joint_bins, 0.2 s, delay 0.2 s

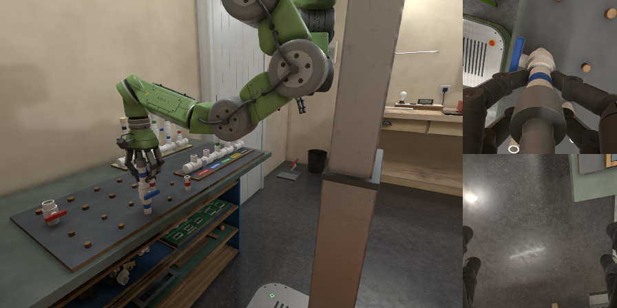R joints 62 -24 93 49 107 162 54, 261 -543 248, 0 0 -100, 99 -16 0, 126, tips 18 -74 147, 18 74 147, -18 74 147, -18 -74 147. L joints 8 -32 74 65 52 -139 -120, 422 247 131, -2 1 -100, 97 26 -2, 15, tips 19 15 146, 18 -16 146, -18 -7 142, -18 6 143. Torso joints 784. Base. Camera -162 664 417, 52 -80 -31, -84 -54 -2

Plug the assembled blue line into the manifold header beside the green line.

128 128 128 128 128 128 128 255 128 128 128 128 128 128 128 128 128 128 128 128 128 130 123 128 125 132 125 1 128 128 128 128 128 128 128 128 128 128 128 128 128 128 128 128
